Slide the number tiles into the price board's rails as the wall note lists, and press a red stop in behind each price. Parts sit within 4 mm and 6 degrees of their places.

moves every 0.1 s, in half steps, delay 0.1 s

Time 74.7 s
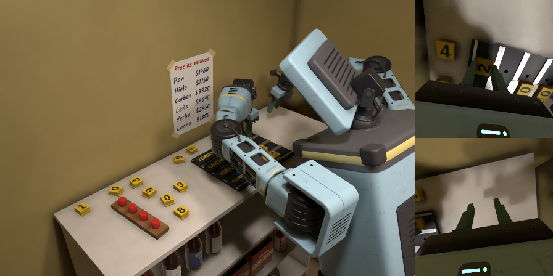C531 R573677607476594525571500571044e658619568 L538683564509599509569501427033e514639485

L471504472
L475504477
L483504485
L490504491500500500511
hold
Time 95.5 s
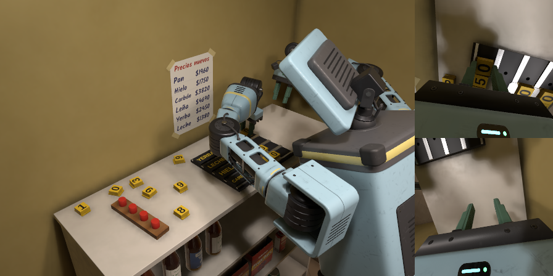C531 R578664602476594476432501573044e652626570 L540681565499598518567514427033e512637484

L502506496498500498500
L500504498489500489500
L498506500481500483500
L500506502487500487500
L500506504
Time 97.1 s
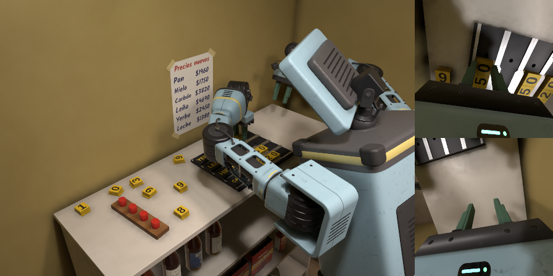C531 R578664602476594476432501573044e652626570 L533683559508599509568501427033e508640481

L494502496
L498502498498500500511
hold
L498502500
hold
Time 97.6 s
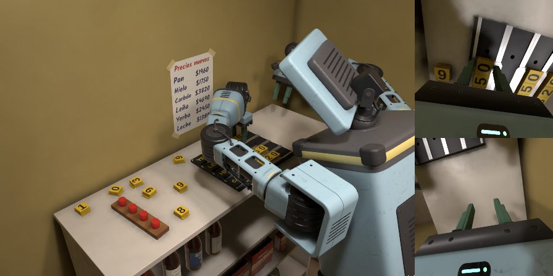C531 R578664602476594476432501573044e652626570 L531684558508599508568500427044e506640480

hold
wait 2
L500486500
L496472496502496500500
L479462485502490500500
L458462470502482498500
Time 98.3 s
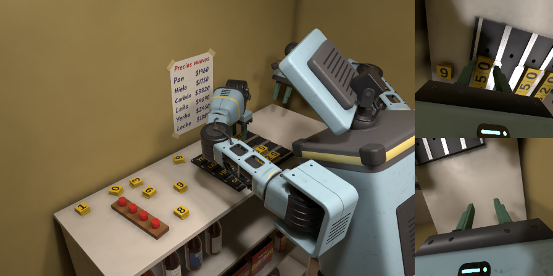C531 R578664602476594476432501573044e652626570 L531681558508599508569501427044e506639480

L429474448502472496500
L406492429502464496500
L394502420504460496500e421504400
L390500418504460496500
L388500416504460496500
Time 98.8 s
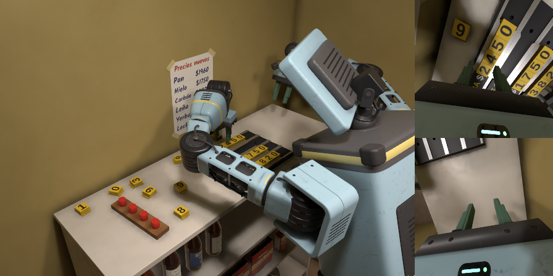C531 R578664602476594476432501573044e652626570 L511676543507599514586501449044e490638462

L390502418504460498500
L388500418504458498500
L388498418504458498500
L388500418504460500500
L386500418504460500500
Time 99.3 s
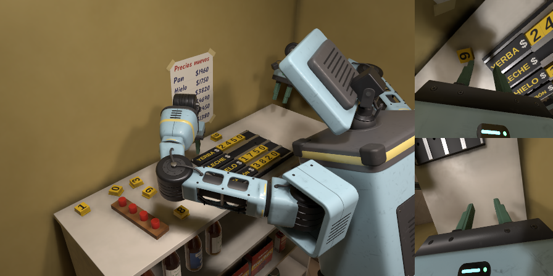C531 R578664602476594476432501573044e652626570 L481675521503598521599500485044e478640434

L388500418506460500500e490500417
L386500416506458500500e496496420
L386500416504458502500
L386498416504460502500
L388502416504460502500
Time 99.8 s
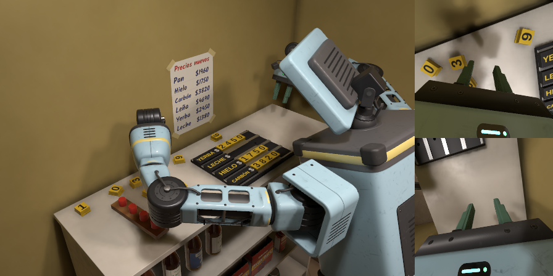C531 R578664602476594476432501573044e652626570 L450675498494597525597500524044e475640412

L386500416506460502500
L386500416506460504500
L386500416504460504500
L390500418504460504500
L398502425504460504500
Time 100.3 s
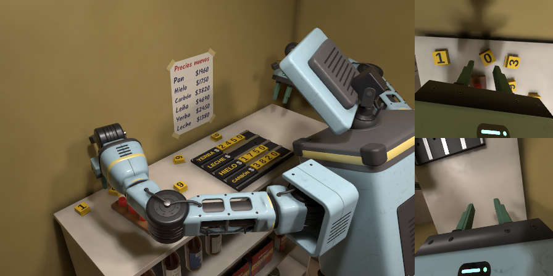C531 R578664602476594476432501573044e652626570 L419675475483595525582500558044e476642403

L419510440502468504500
L444516459502476504500
L471520480
L488522493500496502500
L498516500
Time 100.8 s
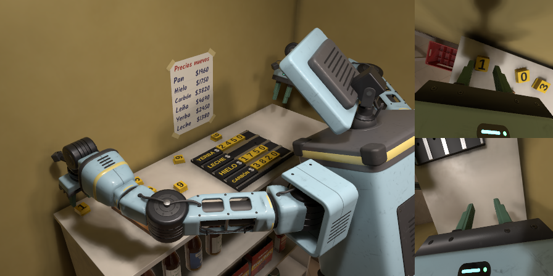C531 R578664602476594476432501573044e652626570 L401678460474594522564499577044e476642404

L500508502
L502504502
hold
L500500500
hold
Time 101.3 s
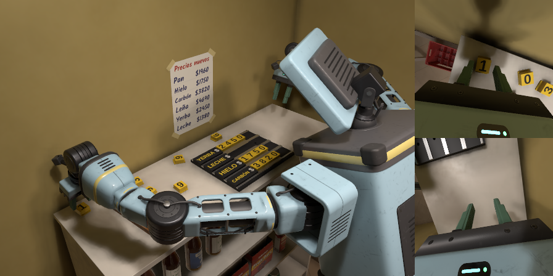C531 R578664602476594476432501573044e652626570 L400681461474594522564500577044e476643403

L500500500
L500506500
L502512500
L502518500
L500522500
L500518500
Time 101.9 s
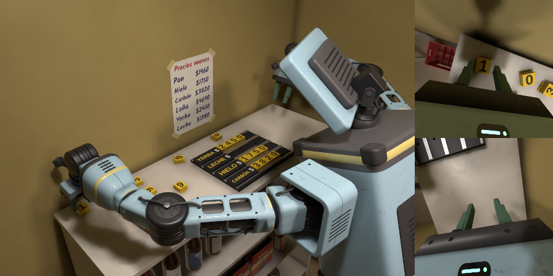C531 R578664602476594476432501573044e652626570 L401683461474594522564500577044e476644403

L500510500500500500481
hold
hold
hold
L500498500
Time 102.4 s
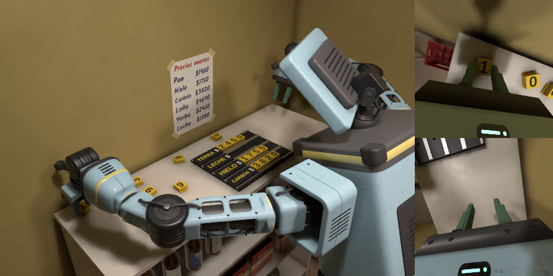C531 R578664602476594476432501573044e652626570 L400686461474594522564500577033e476645402

L502486502
L506472504
L521454515
L545448528500502500500e503480486
L574462546e505486476
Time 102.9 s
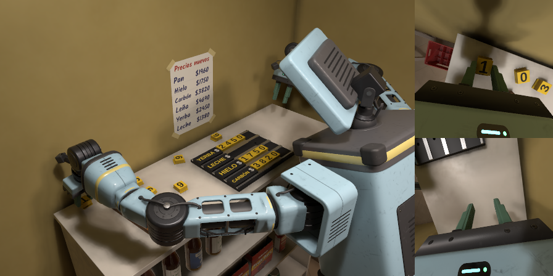C531 R578664602476594476432501573044e652626570 L404678463473594522564500577033e476643402

L599484561502502502500e505500472
L613496570e505502478
L616502574502504500500
L618502576502504500500
L618500576502504500500
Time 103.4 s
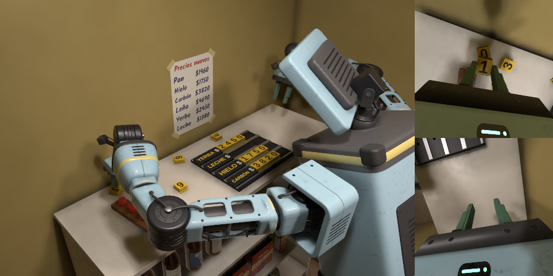C531 R578664602476594476432501573044e652626570 L431675480472593524566501575033e477642398

L618500574502504500500
L620500574504504500500e494494546
L618502574e495492556
L616500574502502502500e496490572
L618500576502504502500
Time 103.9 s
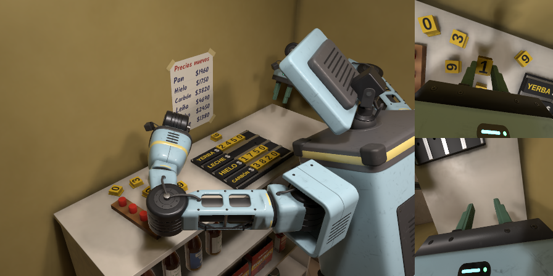C531 R578664602476594476432501573044e652626570 L463674500471592527568500574033e476641408

L616504572502504502500
L616498574
L616500574502502502500e517488603
L618500574502504502500e525486605
L616498572e534488608
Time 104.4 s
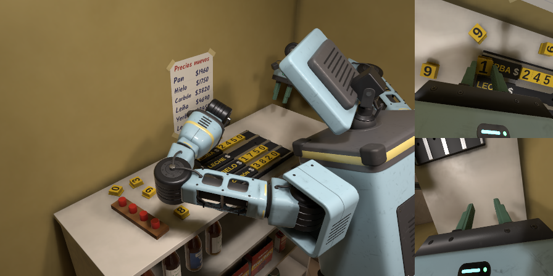C531 R578665602476594476432501573044e652626570 L495675520469591529570501572033e477639433

L616498574502502500500e544490610
L616500574504504502500e554492609
L616500572e565492605
L616498572502504502500e575490602
L614500572504504502500e581494594
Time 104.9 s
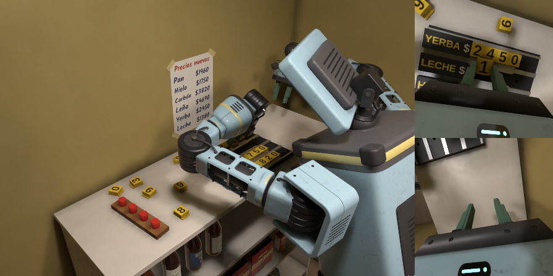C531 R578664602476594476432501573044e652626570 L526675540469590532572500570033e490636462

L607504568e584496582
L583508552502502500500
L558514535502502500500
L529518520
L508516506
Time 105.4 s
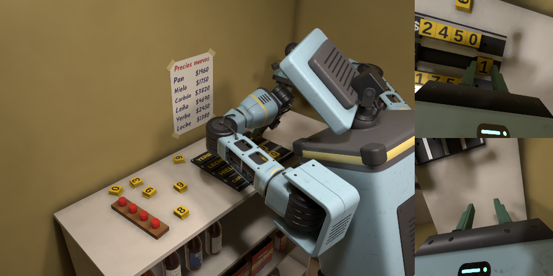C531 R579665602476594476432501573044e652626570 L549677554468589534573500568033e510636482

L500512500
hold
L500502500
hold
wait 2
L500512500
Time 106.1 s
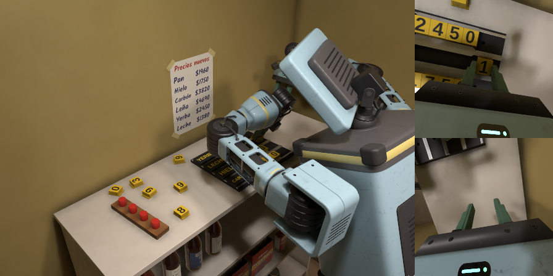C531 R578664602476594476432501573044e652626570 L549679555468588534573500568033e511637483

L500522500
L502518498498500500500
L502506496496500496500
L502504498489500487500
L500506500481500483500
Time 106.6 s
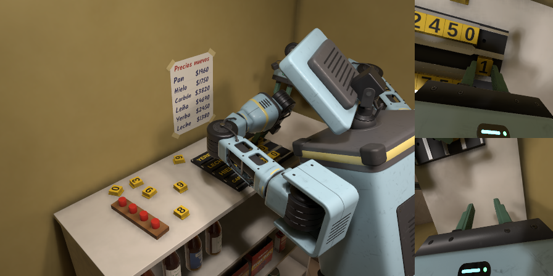C531 R578664602476594476432501573044e652626570 L550682555469589533573500568033e511639483

L500508502485500487500
L500506502
hold
hold
hold
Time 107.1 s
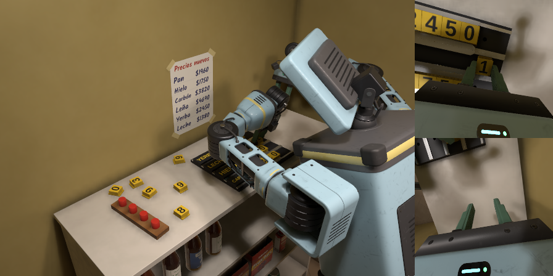C531 R578664602476594476432501573044e652626570 L549683555476594525573500568033e511640483

L494506496
L487504489
L477504479
L469504474
L469504472
L475504477
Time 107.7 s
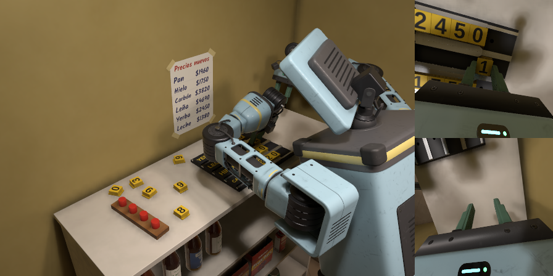C531 R578664602476594476432501573044e652626570 L545683551477594525573500568033e507640480

L483504485
L488504491498500500510
L494504498498500500508
L498502500500500500500
hold
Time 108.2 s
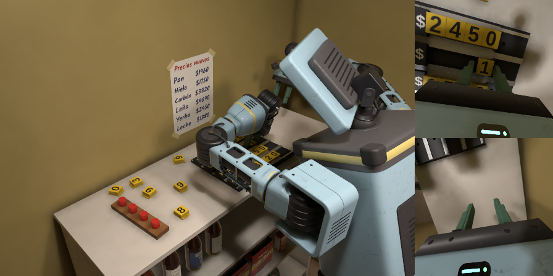C531 R578664602476594476432501573044e652626570 L541683547477594524573500568041e503641477

hold
hold
hold
L500486500
L500474500
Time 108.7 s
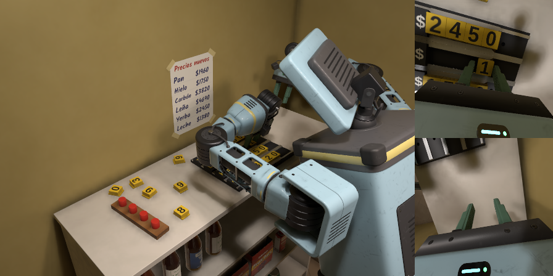C531 R578664602476594476432501573044e652626570 L541683547477594525573500568041e503641477

L494472498
L482480491500500500503
L453488476
L424496460500502500500
L401500449500504500500
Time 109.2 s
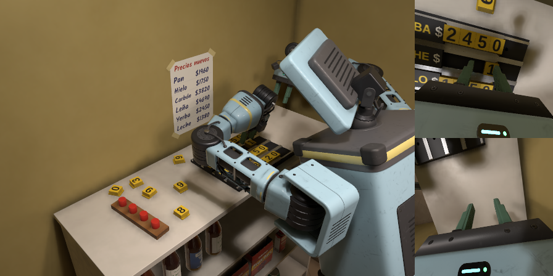C531 R579664602476594476432501573044e652626570 L535677544477594525573500568044e499638473

L387502442
L385502440500502500500
L383502440500504500500e445502399
L383500440
L383498440500502500500
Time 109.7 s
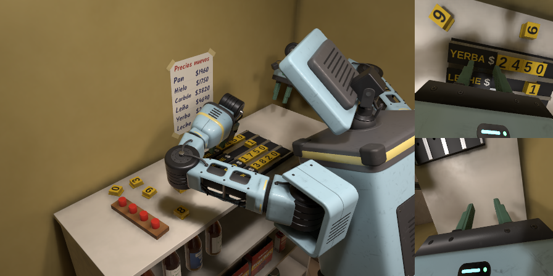C531 R578665602476594476432501573044e652626570 L504678528478594526576500566044e483640449

L383498440500502500500
L385502440
L383500440500502502500
L383500440500504502500
L385500440e496498432
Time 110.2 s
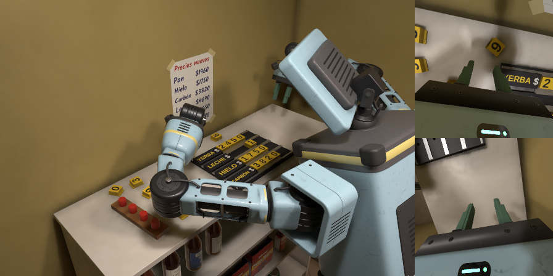C531 R578664602476594476432501573044e652626570 L473677512478594526577500564044e476642424

L383500440500502500500
L387500442500504500500
L395502445
L414506456500502502500
L442510469
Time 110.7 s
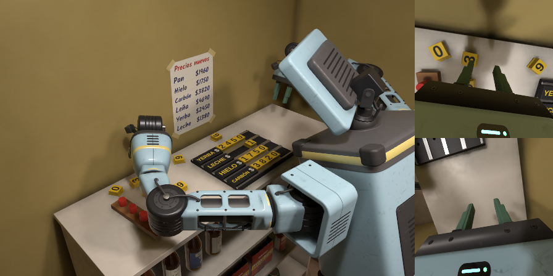C531 R578664602476594476432501573044e652626570 L443678496479594527579500562044e475643410

L471512486
L490512495
L500510500
L500506500
hold
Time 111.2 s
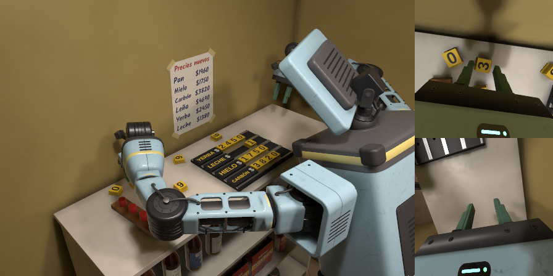C531 R578664602476594476432501573044e652626570 L437681493479594527579500561044e476644407

hold
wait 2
L500506500
L500512500
L500518500
L500520500
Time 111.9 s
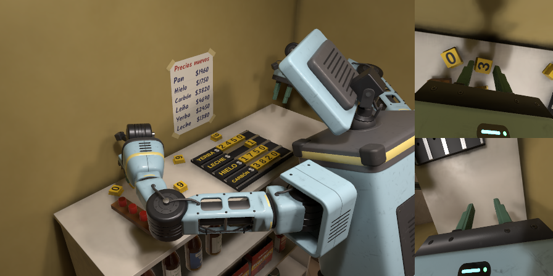C531 R578664602476594476432501573044e652626570 L437683493479594527579500561044e476645407

L500516500
L500508500500500500480
hold
L500502500
hold
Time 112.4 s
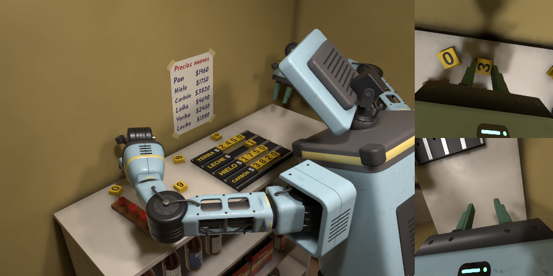C531 R578664602476594476432501573044e652626570 L437685493479594527579500561033e476646407

L500498500
L500488500
L506472504500502500500
L523448513500510500500
L545436526500520502500e499474516
L574450542498530502500e499476524
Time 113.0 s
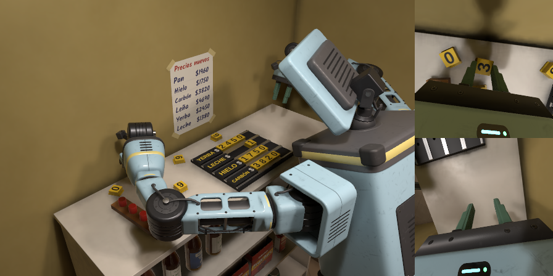C531 R578664602476594476432501573044e652626570 L439679494480594528581500559033e475644408

L599474555498538502500
L615492564498542504500
L619496566500544504500
L619500564500544502500
L619500564500544502500
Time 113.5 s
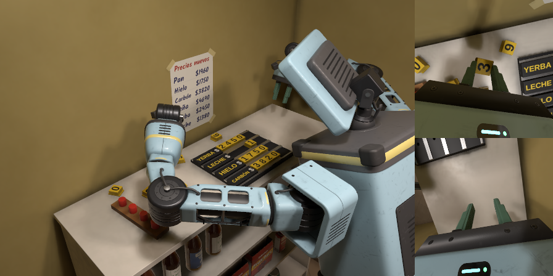C531 R578664602476594476432501573044e652627570 L465672509486594532596504528033e475641417

L619500566500544504500e509492567
L619500566500544504500e512490573
L619500564500544504500e516494575
L619504564500544502500e522498581
L619496564502544502500
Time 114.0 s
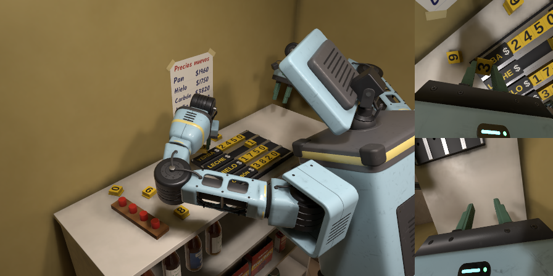C531 R578665602476594476432501573044e652627570 L497672527497594534599508487033e478640436

L619500564502544502500
L617500564504542504500
L617500562504542504500
L617500562504544502500
L609504558502542502500
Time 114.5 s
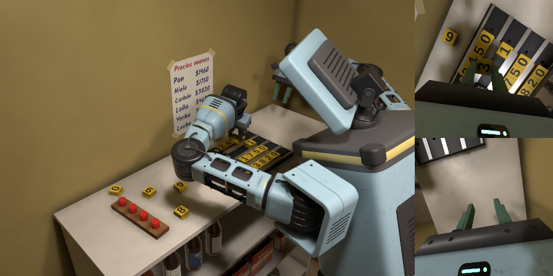C531 R578664602476594476432501573044e652626570 L529672544508593535585512449033e488639459

L586512546502534502500
L556520531502524502500
L527526515502512500500
L510526505502504500500
L502518498
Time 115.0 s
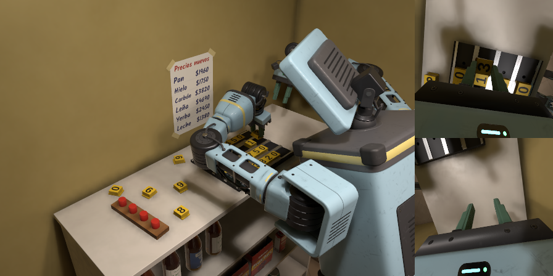C531 R578664602476594476432501573044e652626570 L549676555516593533568514428033e499641473

L500510500
hold
L500502500
hold
hold
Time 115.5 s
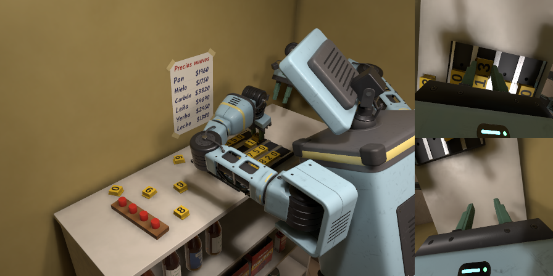C531 R578664602476594476432501573044e652626570 L550679555516593533568514428033e499643473

L498510500
L498520500
L500516498
L502508496496500498500
L502504498489500489500
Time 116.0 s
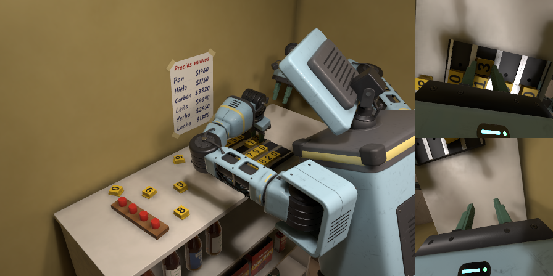C531 R578664602476594476432501573044e652626570 L550682555516593533568514428033e499644473

L500506500481500483500
L500506502487500487500
L500506502
hold
L500506500500500500500
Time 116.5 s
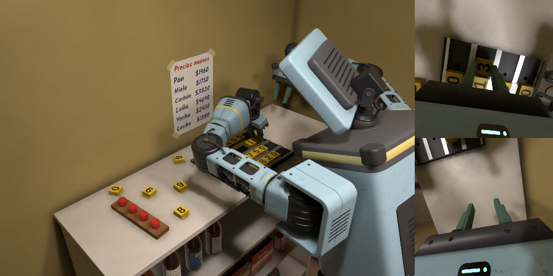C531 R578664602476594476432501573044e652626570 L549682555524594524568501427033e500646475

hold
hold
L494504496
L487504489
L477502479e477496477
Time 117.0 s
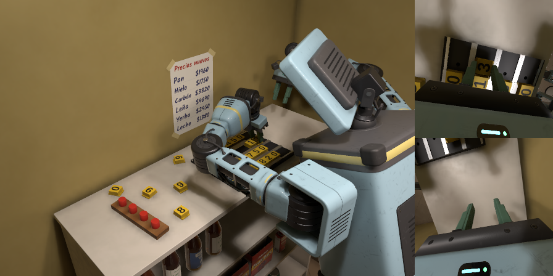C531 R579665602476594476432501573044e652626570 L549682554525594524568501427033e500646474

L471502472
L469502472
L475502477
L483502485
L492502494500500500511
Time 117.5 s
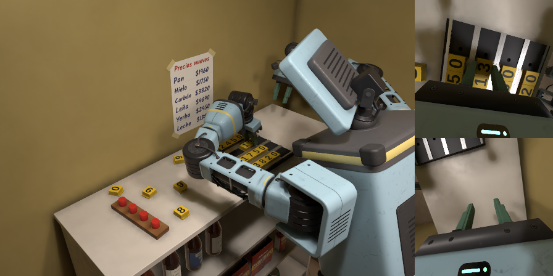C531 R578664602476594476432501573044e652626570 L542682548524594524568501427033e494646468

L496502498
hold
hold
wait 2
L500486500
L496472496
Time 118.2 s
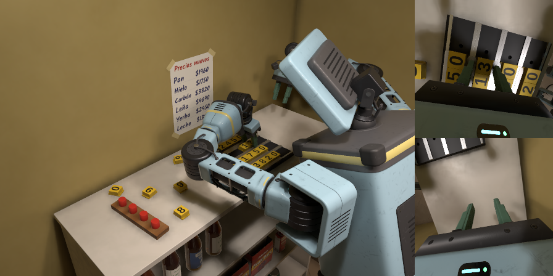C531 R578664602476594476432501573044e652626570 L541683547525594524568501427044e493646467

L487464479498500502500
L472466459496498504500
L451480431494498506500
L437494409492498508500
L427500394492498508500
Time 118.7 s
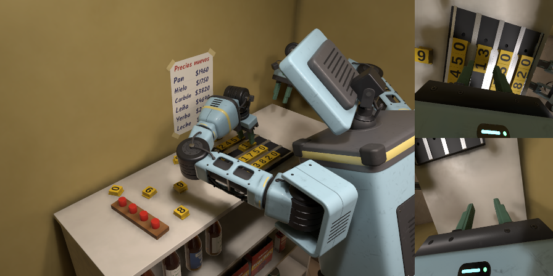C531 R579664602476594476432501573044e652626570 L535675539522595522569501428044e489642460

L426500390492498508500
L424502388492498508500
L426502390490498507500e469494394
L424502390490498507500e477492393
L426500390490500507500e485496393
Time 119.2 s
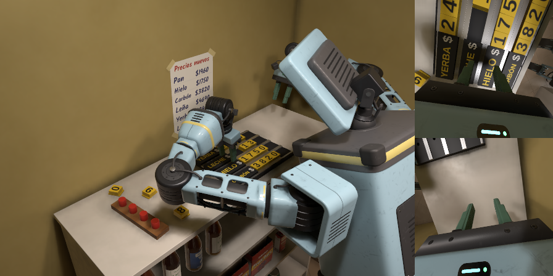C531 R578664602476594476432501573044e652626570 L515675510514598515571501429044e477642433

L424502390490500507500e492502387
L424500390492498508500e502500390
L426500390491498510500
L426500390491498510500
L427504394490498507500
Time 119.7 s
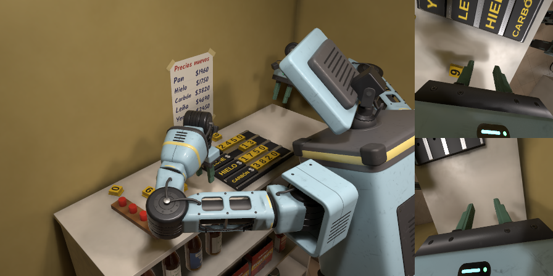C531 R578664602476594476432501573044e652626570 L495675480507599508572501430044e476642403

L431504402490498507500
L446510423492498506500
L463518446494498504500
L479524471
L493524490
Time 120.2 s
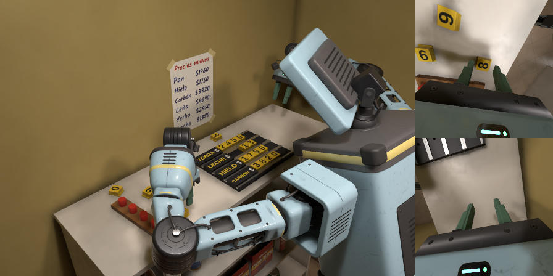C531 R578664602476594476432501573044e652626570 L479678457501600501573500432044e482643382

L498518500500500502500
L500510500
hold
hold
hold
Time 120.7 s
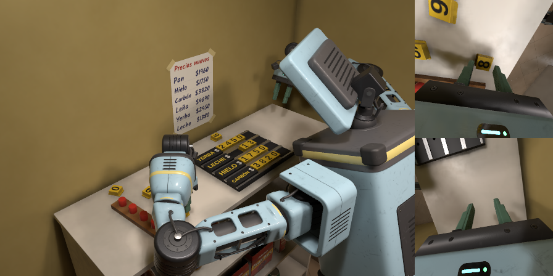C531 R578664602476594476432501573044e652626570 L478682455500600500573500432044e483643380

L500506502
L500512502
L502520500
L502522498
L500518498
L500510500500500500481
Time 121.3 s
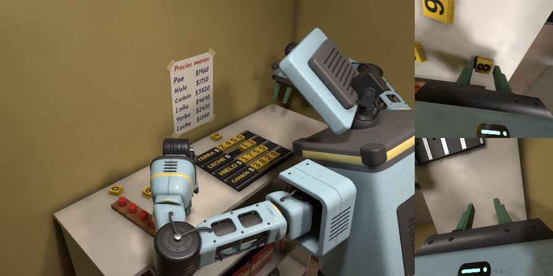C531 R578664602476594476432501573044e652626570 L479685455500600500573500432044e483644379

hold
hold
hold
L500498500
L500488502
L502472506
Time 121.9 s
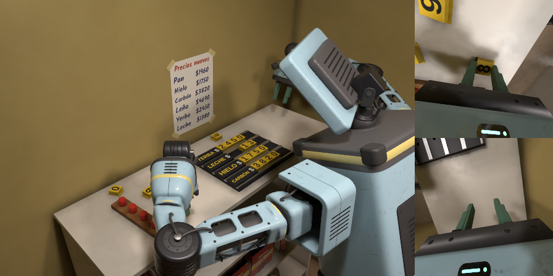C531 R578664602476594476432501573044e652626570 L479686455500600500573500432033e483644379

L513448521
L528434539502500502500
L549448567502502502500e474482577
L564474587502502502500
L571490602502502502500
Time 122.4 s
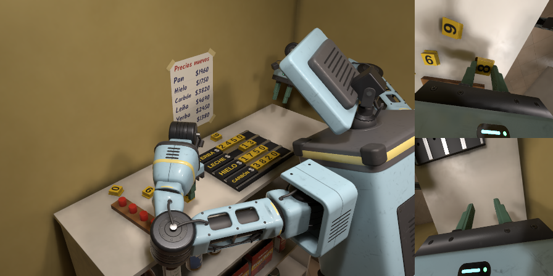C531 R578664602476594476432501573044e652626570 L485674464499600501573501432033e479642389

L575498606504502502500
L575500604504502502500e492488618
L575500604504502502500
L575500604504502504500
L575500606504504502500
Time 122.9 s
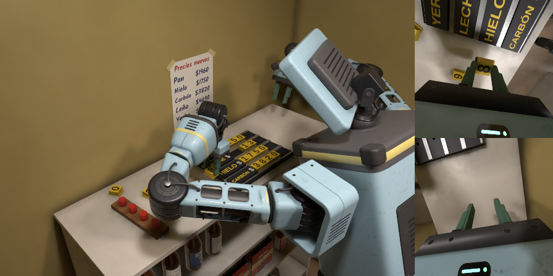C531 R578665602476594476432501573044e652626570 L504673491497600503572505430033e476639422

L575502606504504502500
L573500604504502502500e544486616
L575500604504502504500e551480607
L575500604504502504500e561486605
L575500606506502502500
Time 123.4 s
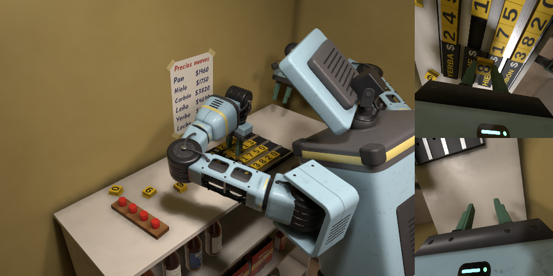C531 R578664602476594476432501573044e652626570 L524673520494600506570508429033e486636454

L573500606506502502500
L571500602504502502500
L567504596504502502500
L552512575504502502500
L533522552504502502500
